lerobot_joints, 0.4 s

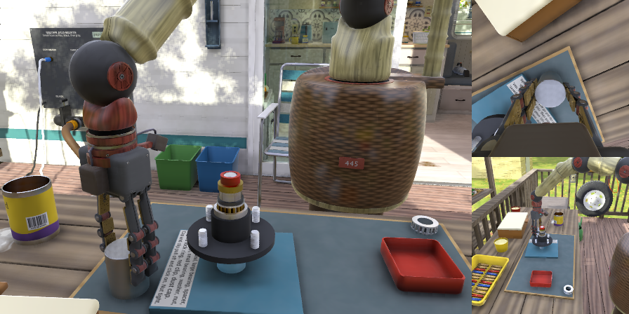R joints 26 56 18 56 0 49 -10, 714 -325 61, 0 0 -100, -28 -96 0, 58. Torso joints 265. Camera 1137 -26 400, -90 -27 -34, -28 96 -1
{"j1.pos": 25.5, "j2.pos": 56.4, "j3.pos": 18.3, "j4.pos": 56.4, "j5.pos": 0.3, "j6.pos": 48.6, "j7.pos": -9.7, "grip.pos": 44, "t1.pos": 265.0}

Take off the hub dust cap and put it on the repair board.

{"j1.pos": 25.5, "j2.pos": 56.1, "j3.pos": 18.5, "j4.pos": 56.7, "j5.pos": 0.3, "j6.pos": 48.4, "j7.pos": -9.6, "grip.pos": 53, "t1.pos": 265.0}
